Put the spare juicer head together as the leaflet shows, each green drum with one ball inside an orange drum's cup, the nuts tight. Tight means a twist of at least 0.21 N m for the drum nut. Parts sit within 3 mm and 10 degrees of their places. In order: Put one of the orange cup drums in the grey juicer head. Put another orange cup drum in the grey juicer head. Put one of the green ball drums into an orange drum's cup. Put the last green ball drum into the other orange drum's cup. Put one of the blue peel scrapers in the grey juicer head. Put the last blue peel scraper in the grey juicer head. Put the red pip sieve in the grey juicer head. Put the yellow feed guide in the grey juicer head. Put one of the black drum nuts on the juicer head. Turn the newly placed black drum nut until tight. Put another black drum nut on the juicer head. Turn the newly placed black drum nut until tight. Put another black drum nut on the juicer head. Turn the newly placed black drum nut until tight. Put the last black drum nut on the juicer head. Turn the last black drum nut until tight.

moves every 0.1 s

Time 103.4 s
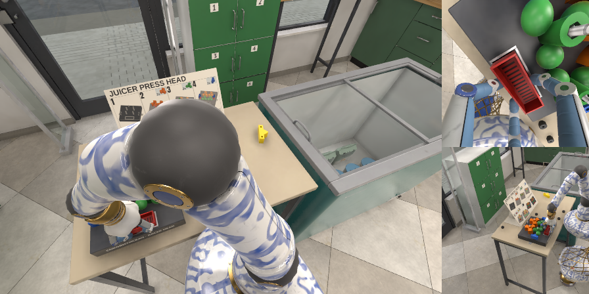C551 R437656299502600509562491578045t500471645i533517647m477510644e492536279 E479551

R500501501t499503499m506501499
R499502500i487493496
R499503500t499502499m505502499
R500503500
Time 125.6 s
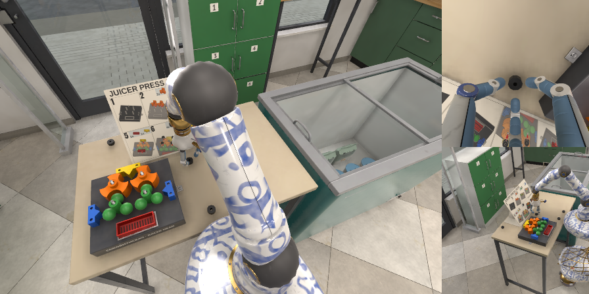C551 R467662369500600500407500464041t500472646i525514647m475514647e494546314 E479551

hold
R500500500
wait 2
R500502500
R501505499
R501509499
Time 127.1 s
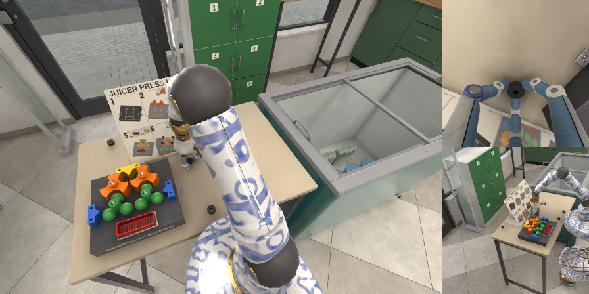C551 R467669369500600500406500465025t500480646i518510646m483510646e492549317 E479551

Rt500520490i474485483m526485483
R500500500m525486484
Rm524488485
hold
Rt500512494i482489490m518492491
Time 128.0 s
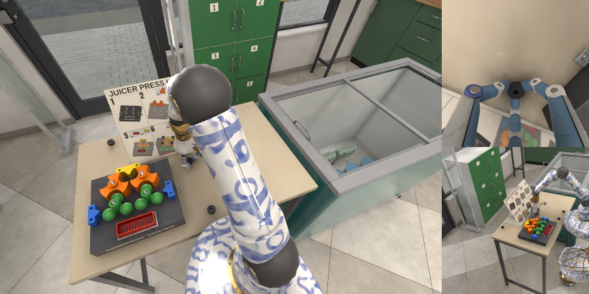C551 R467668369500600500407500464023t500481645i517510646m484509645e492549316 E479551

R498484498500496500500
R494476494500491500500
R489471490500485500500
R481468484500474500500
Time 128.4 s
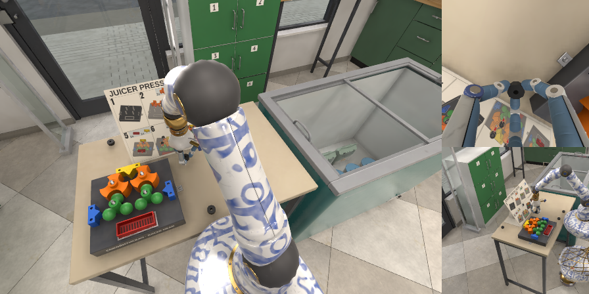C551 R465660367500600500412500453023t500481645i517510646m484509645e495545312 E479551

R474466479500464500500
R467466473500454500500t500513494i481489490m519493491
R462467469499447500500t500515492i479487487m521491488
R460470468499445500500t500517491i477486485m523490486e499494485
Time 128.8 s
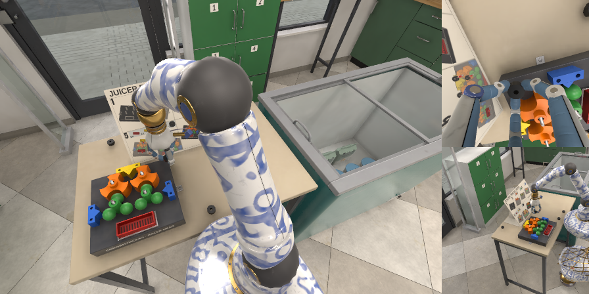C551 R449644355500600500466500406023t500481645i518510646m484509645e498540305 E479551

R461473468500445500500t500518490i475485484m524489485
R464481470500450500500
R469487475499457500500t500517491
R477494482499468500500
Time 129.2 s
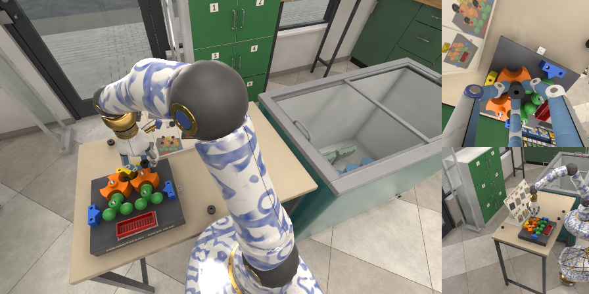C551 R435637343500600500533500406022t500482645i518510646m484509645e496539301 E479551

R485498488500479500500
R492501493500488500500
R496503497499494501500
R499504499
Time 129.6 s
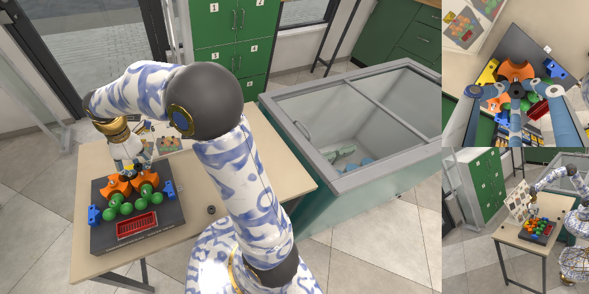C551 R432637340499600499548500412022t500482645i518510646m484509645e495540301 E479551

R500503500
R500502500
hold
hold
hold
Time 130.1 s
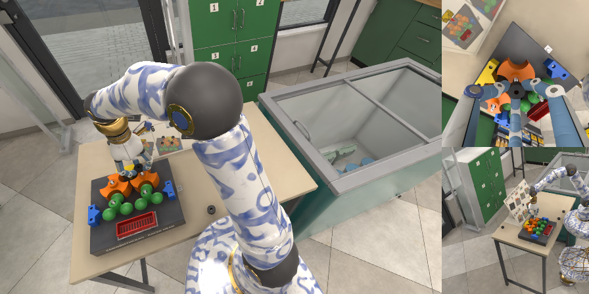C551 R432638340499600499548500412022t500482645i518510646m484509645e495540302 E479551

hold
R500502500501500500500
R500504500501500499500
R500506500
R500506500
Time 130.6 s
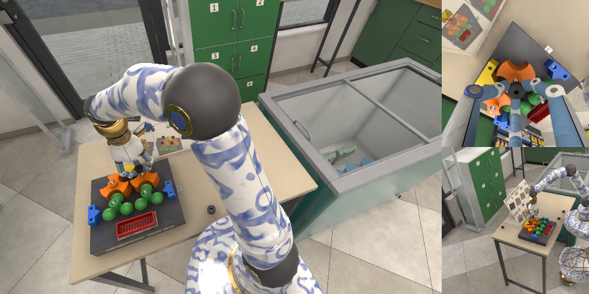C551 R432640340500600500548500412022t500482645i518510646m484509645e494540302 E479551

R501507500
R501507500
R500508500i474485483m524490486
R499506500
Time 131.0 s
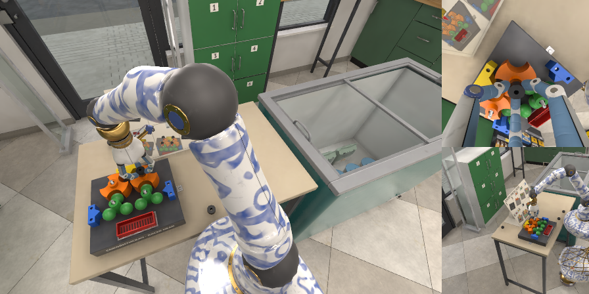C551 R432642340500600500548500412022t500482645i518510646m484509645e493541303 E479551

R500503500
R500501500
hold
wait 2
R500500500500506500500t501522488i468482477m530486480
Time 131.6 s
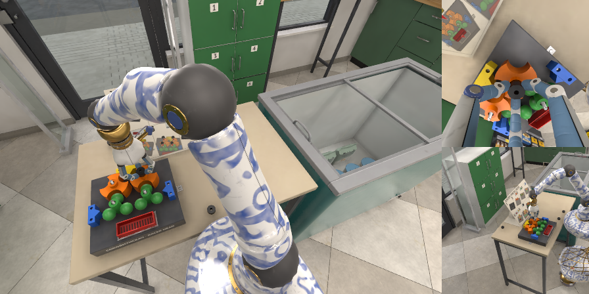C551 R432644341500600500547500412022t500482645i518510646m484510645e493541303 E479551

R500500500500515500500t501523487i467482475m531486478
R500500500500528501500m531485478
R501500501500541501500
R501500501500552500500
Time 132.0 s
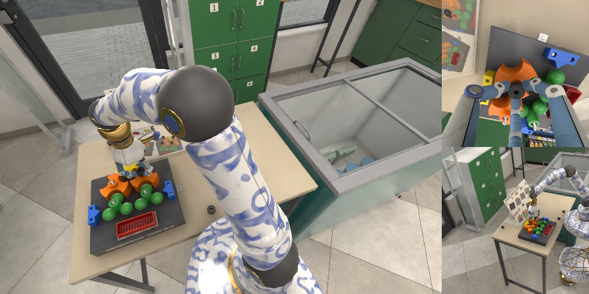C551 R432644341499600500511500401022t500482645i518510645m485510645e492541302 E479551

R501500501500558500500
R501500500501562500500t501522487i468482476m530486479e492499489
R501500500501563500500
R501500500500562500500
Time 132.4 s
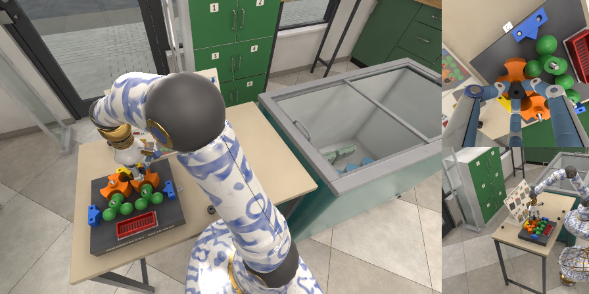C551 R433644341500600500424500435022t500482645i518510645m485510645e489541298 E479551

R501500500500561501500
R501500499500562500500
R501500499501562500500
R501500499501561500500i467482475m531486479e493501488
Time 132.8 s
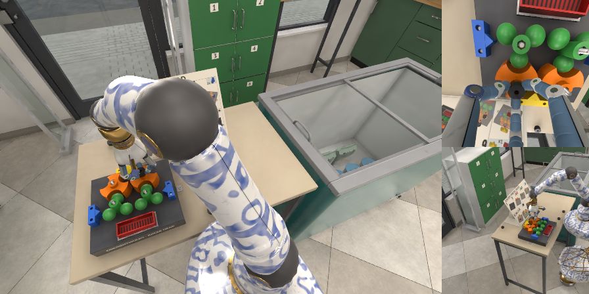C551 R433644341500600500402500518022t500482645i518510646m485510645e487541295 E479551

R501499498500562500500
R501499498500562500500
R500500498500562500500
R500500498501562500500e491502488
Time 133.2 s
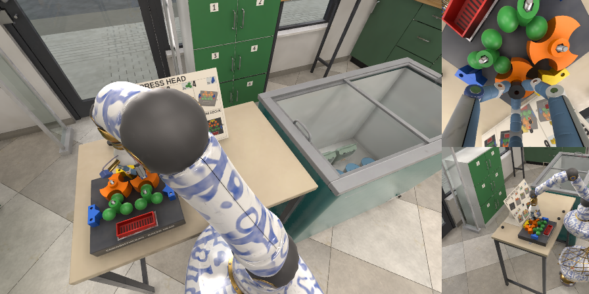C551 R433644340500600500452500588022t500482644i517510646m485510645e484541290 E479551

R500499498500562500500
R499499498500562500500
R499499498500562500500
R499499498500562500500
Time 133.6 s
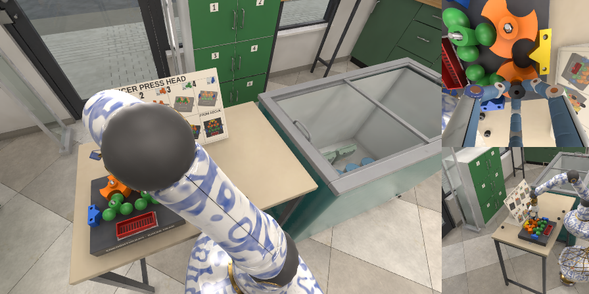C551 R433644340500600500539500592022t500483644i518511646m485510645e481543286 E479551

R499499498500561500500e488505486
R499499498500561500500t501521488i467482475
R498499498500561500500
R498499499500556500500
